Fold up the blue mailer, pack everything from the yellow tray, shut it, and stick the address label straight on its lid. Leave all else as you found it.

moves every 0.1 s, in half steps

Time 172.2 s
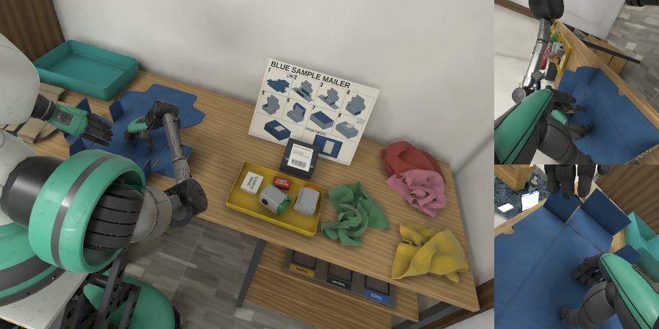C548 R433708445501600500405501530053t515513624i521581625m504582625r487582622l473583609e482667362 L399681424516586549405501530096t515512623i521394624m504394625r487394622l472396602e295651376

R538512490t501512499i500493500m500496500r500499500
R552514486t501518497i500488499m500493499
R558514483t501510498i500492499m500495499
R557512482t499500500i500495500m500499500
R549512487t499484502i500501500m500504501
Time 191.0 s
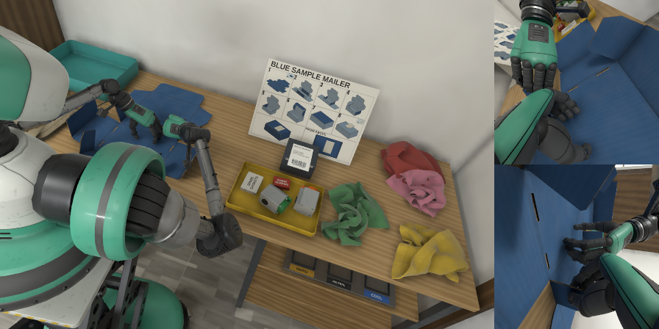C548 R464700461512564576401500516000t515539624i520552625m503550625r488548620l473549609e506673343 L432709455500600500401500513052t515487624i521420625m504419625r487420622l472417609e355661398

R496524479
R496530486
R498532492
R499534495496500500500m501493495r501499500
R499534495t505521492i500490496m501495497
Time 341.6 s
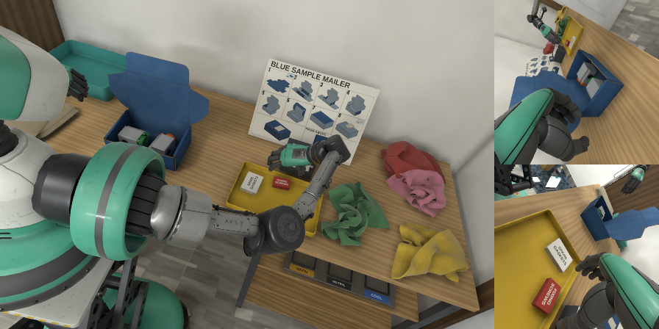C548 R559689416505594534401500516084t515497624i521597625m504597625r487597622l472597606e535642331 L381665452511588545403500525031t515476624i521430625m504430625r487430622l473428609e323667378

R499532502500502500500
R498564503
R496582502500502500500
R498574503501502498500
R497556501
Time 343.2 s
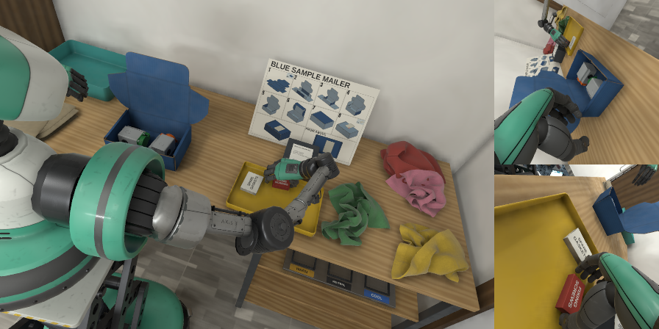C548 R559707416506594534402500518069t515506624i520593625m504587625r488588622l473585609e531649335 L381665452512588546403500524031t515476624i521430625m504430625r487430622l473428609e323667378

R501494498t500505500m500495500r500495500l500496500
R503480499t500505500m500495500r500495500l500496500
R502456501t500505500i500496500m500495500r500495500l500496500
R500442500t500499500i500496500m500500501r500495500l500496500e516474484
R498456499t500499500i500496500m500501500r500495500l500496500
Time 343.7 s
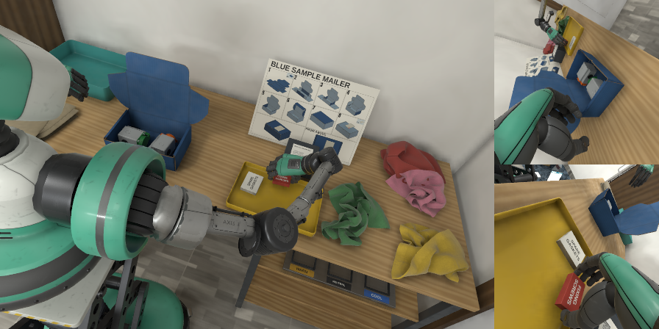C548 R559699416506594534402500518059t515510624i521584626m504583626r488580622l473578609e533646333 L381665452511588545403500525031t515476624i521430625m504430625r487430622l473428609e323667378

Ri500496500r500495500l500496500
Ri500495500r500495500l500496500
Rt500509500i500497500m500497500r500501500l500504500
Rt501525497i500491499m500493499
R500474500t503539491i499483497m500490498
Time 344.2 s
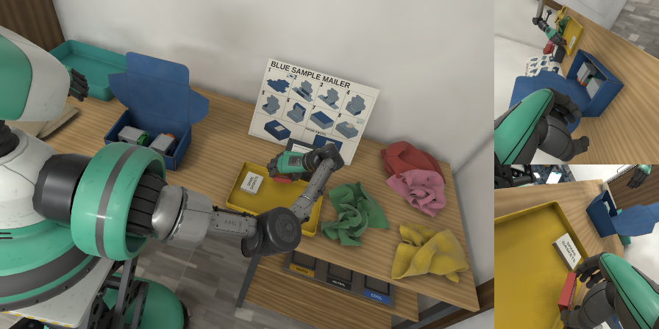C548 R559697416506594534402500518054t515513624i521583626m504580625r488577622l473578610e534645332 L381665452511588545403500525031t515476624i521430625m504430625r487430622l473428609e323667378

R500430500500502500500t504538490i499477496m500491498
R482404503t504536489i499469494m500491498r500499500l500499500
R451412509i499465494m500493499r500495500l500495500
R418442518t505533490
R401470524500502500500t506533490r500496500
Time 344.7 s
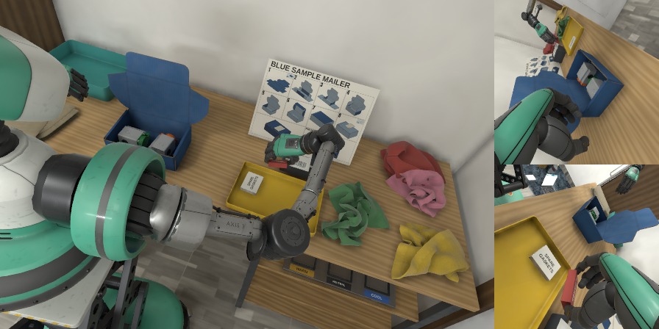C548 R550680418507594534402501519043t513519624i523587625m504567623r488574622l473575609e536639327 L381665452511588546403500525031t515476624i521430625m504430625r487430622l473428609e323667378

R390492527e498504483
R388498526t507534489e498506492
R387500528
R387500528501502503500
R386498529
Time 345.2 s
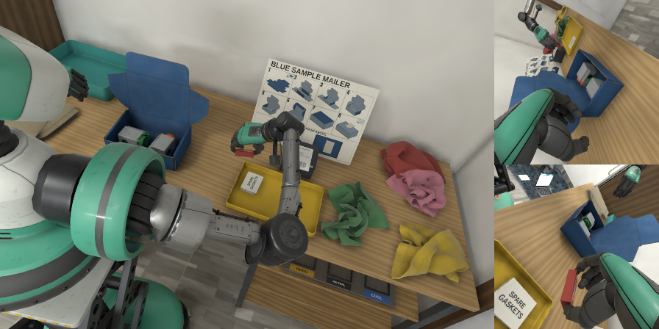C548 R522679425508594533402501520043t514519624i523587625m504567623r488572622l473575609e535642326 L381665452511588545403500524031t515476624i521430625m504430625r487430622l473428609e323667378

R387498528502502501500
R387498528t507533489i497465493
R387498528502502501500
R386498529
R387498528
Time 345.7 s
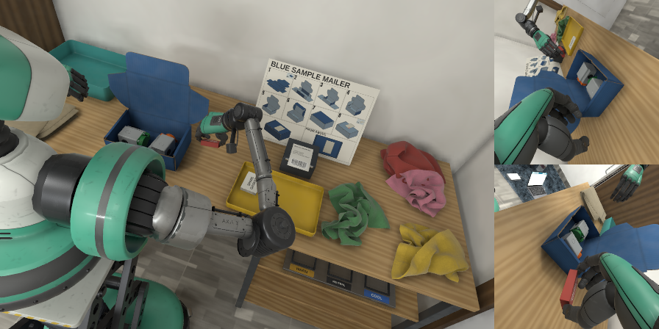C548 R494679433508594533402501522043t516519624i521587625m504567623r488572622l473575609e531649335 L381665452511588546403500524031t515476624i521430625m504430625r487430622l473428609e323667378

R389498529
R389498529502502501500
R388498530
R386498529
R389498529
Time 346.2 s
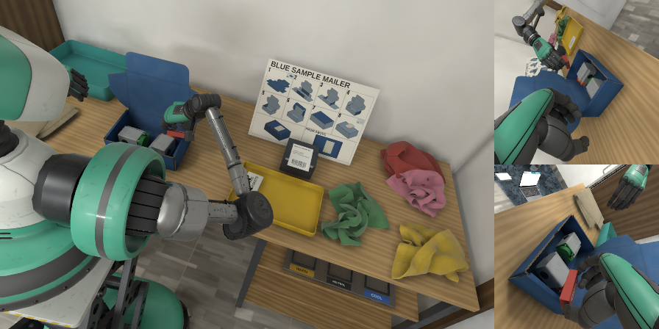C548 R468679440509594533403501523043t516519624i521587625m504567623r488572622l473575609e520657351 L381665452511588545403500524031t515476624i521430625m504430625r487430622l473428609e323667378

R389498529502502501500
R389498529
R388498530501502503500
R395506523
R403520509
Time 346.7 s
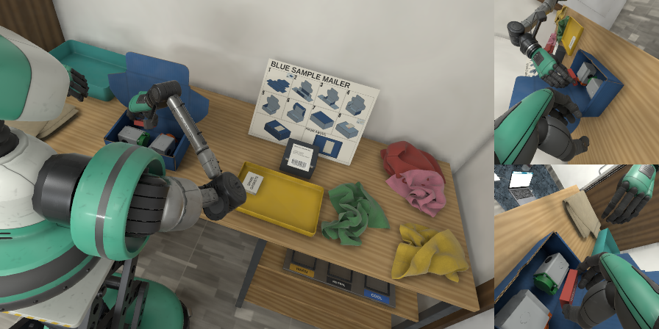C548 R437680448508594533403500524043t516519624i520587625m504567623r488572622l473575609e504661366 L381665452511588545403500524031t515476624i521430625m504430625r487430622l473428609e323667378

R429524499
R464514498
hold
Rt503533489
hold
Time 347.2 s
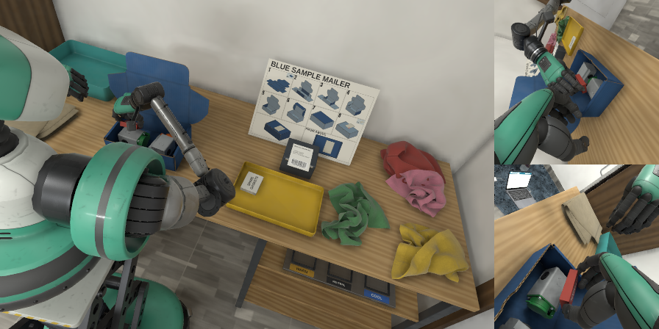C548 R428683448508594533403500524043t517519624i520587625m504567623r488572622l473575609e499663368 L381665452511588545403500525031t515476624i521430625m504430625r487430622l473428609e323667378

R501500498503500499500
R499508495516502496500
R498516492530502492500
R497520489537500491500
R497518489540500491500
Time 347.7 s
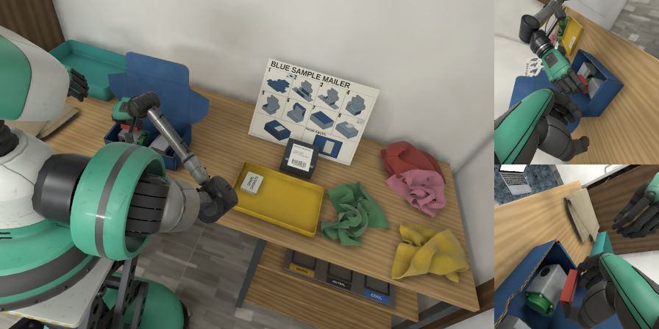C548 R428685447513587549403500525043t516519624i520587625m504567623r488572622l473575609e501666363 L381665452512588545403500525031t515476624i521430625m504430625r487430622l473428609e323667378

R496520491542500492500
R496522491540502491500
R498530492534502492500
R499536495527500493500
R498530496t503533490
